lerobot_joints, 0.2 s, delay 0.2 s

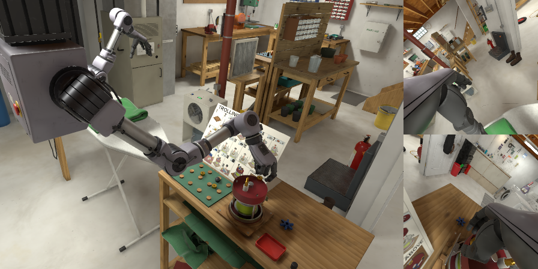R joints 37 11 68 -29 -99 77, 576 -469 161, 1 -1 -100, 1 -100 1, 32, tips 15 24 124, 23 70 125, 5 71 125, -11 40 66, -27 38 59. L joints 53 27 97 28 -112 3, 593 425 416, 0 0 -100, -100 0 0, 96, tips 15 12 123, 26 -105 124, 5 -106 125, -16 -106 122, -40 -102 103. Torso joints 804. Base. Camera -188 -869 805, 61 61 -51, 73 -68 7
{"right_j1.pos": 36.8, "right_j2.pos": 10.9, "right_j3.pos": 68.3, "right_j4.pos": -28.6, "right_j5.pos": -98.9, "right_j6.pos": 77.0, "right_grip.pos": 33, "right_thumb_x.pos": 14.8, "right_thumb_y.pos": 23.8, "right_thumb_z.pos": 124.2, "right_index_x.pos": 22.5, "right_index_y.pos": 70.0, "right_index_z.pos": 125.4, "right_middle_x.pos": 5.0, "right_middle_y.pos": 71.1, "right_middle_z.pos": 124.9, "right_ring_x.pos": -11.3, "right_ring_y.pos": 39.9, "right_ring_z.pos": 66.1, "right_little_x.pos": -27.1, "right_little_y.pos": 37.9, "right_little_z.pos": 59.5, "left_j1.pos": 52.9, "left_j2.pos": 27.1, "left_j3.pos": 96.8, "left_j4.pos": 28.2, "left_j5.pos": -111.9, "left_j6.pos": 3.3, "left_grip.pos": 100, "left_thumb_x.pos": 15.0, "left_thumb_y.pos": 12.0, "left_thumb_z.pos": 123.1, "left_index_x.pos": 25.9, "left_index_y.pos": -105.4, "left_index_z.pos": 124.4, "left_middle_x.pos": 5.0, "left_middle_y.pos": -106.2, "left_middle_z.pos": 125.3, "left_ring_x.pos": -16.1, "left_ring_y.pos": -106.4, "left_ring_z.pos": 121.7, "left_little_x.pos": -39.7, "left_little_y.pos": -102.0, "left_little_z.pos": 103.2, "t1.pos": 803.7, "forward.pos": 0.0, "left.pos": 0.0, "turn_left.pos": 0.0}

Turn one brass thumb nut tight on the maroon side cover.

{"right_j1.pos": 32.3, "right_j2.pos": 12.4, "right_j3.pos": 76.3, "right_j4.pos": -24.7, "right_j5.pos": -96.7, "right_j6.pos": 67.7, "right_grip.pos": 34, "right_thumb_x.pos": 14.8, "right_thumb_y.pos": 23.4, "right_thumb_z.pos": 124.2, "right_index_x.pos": 22.7, "right_index_y.pos": 70.1, "right_index_z.pos": 125.3, "right_middle_x.pos": 5.0, "right_middle_y.pos": 70.6, "right_middle_z.pos": 125.2, "right_ring_x.pos": -11.7, "right_ring_y.pos": 39.9, "right_ring_z.pos": 66.2, "right_little_x.pos": -27.5, "right_little_y.pos": 37.8, "right_little_z.pos": 59.6, "left_j1.pos": 52.9, "left_j2.pos": 27.1, "left_j3.pos": 96.8, "left_j4.pos": 28.2, "left_j5.pos": -111.9, "left_j6.pos": 3.3, "left_grip.pos": 100, "left_thumb_x.pos": 15.0, "left_thumb_y.pos": 11.9, "left_thumb_z.pos": 123.1, "left_index_x.pos": 25.9, "left_index_y.pos": -105.4, "left_index_z.pos": 124.4, "left_middle_x.pos": 5.0, "left_middle_y.pos": -106.2, "left_middle_z.pos": 125.3, "left_ring_x.pos": -16.1, "left_ring_y.pos": -106.4, "left_ring_z.pos": 121.7, "left_little_x.pos": -39.7, "left_little_y.pos": -102.0, "left_little_z.pos": 103.2, "t1.pos": 803.7, "forward.pos": 0.2, "left.pos": -0.2, "turn_left.pos": 0.0}
